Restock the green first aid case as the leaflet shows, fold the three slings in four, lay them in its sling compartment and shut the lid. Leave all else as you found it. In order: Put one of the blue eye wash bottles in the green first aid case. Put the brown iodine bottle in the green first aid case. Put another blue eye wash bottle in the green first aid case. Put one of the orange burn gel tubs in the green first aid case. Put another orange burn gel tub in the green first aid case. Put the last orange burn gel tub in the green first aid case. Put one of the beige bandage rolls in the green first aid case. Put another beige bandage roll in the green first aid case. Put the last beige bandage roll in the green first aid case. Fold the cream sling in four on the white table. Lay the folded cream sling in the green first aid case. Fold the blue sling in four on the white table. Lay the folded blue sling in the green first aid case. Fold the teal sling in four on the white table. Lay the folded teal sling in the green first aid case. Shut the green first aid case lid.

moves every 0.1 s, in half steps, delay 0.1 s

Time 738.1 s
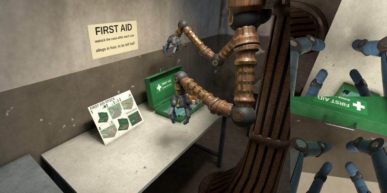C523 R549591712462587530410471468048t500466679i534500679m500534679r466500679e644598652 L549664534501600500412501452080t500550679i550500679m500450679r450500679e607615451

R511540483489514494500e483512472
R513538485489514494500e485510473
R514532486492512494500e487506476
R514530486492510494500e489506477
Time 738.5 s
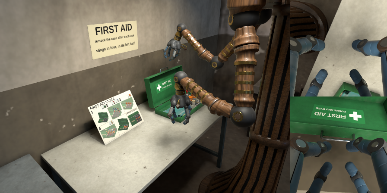C523 R552600709468591526406473481048t500466679i534500679m500534679r466500679e641601645 L548664535501600500412501452080t500550679i550500679m500450679r450500679e607615451

R511528486492510494500e489506480
R511526489494508494500e490504484
R511522489494506494500e493504487
R510518490496506496500e493502490
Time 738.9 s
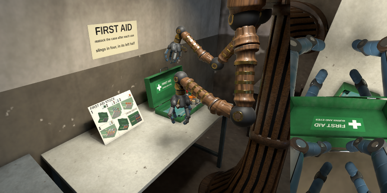C523 R554607706474594522404476488048t500466679i534500679m500534679r466500679e639603640 L548664534501600500412501452080t500550679i550500679m500450679r450500679e607615451

R510512493497504497500e494502491
R507508493497502497500
R504504496499502499500
R503502500
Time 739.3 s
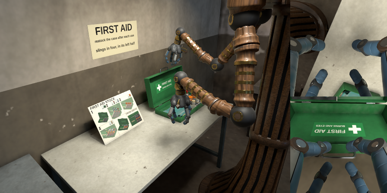C523 R556610704477595521403478492048t500466679i534500679m500534679r466500679e639604638 L548664534501600500412501452080t500550679i550500679m500450679r450500679e607615451

R503500500
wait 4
R506498500
R507498501
R504498501
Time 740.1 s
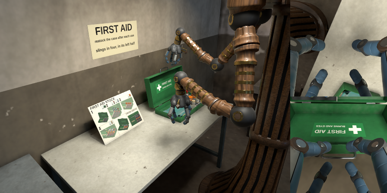C523 R556610705477595521403478492048t500466679i534500679m500534679r466500679e639604638 L548664534501600500412501452080t500550679i550500679m500450679r450500679e607615451

hold
hold
R499502501499502499500
R493504507497502497500
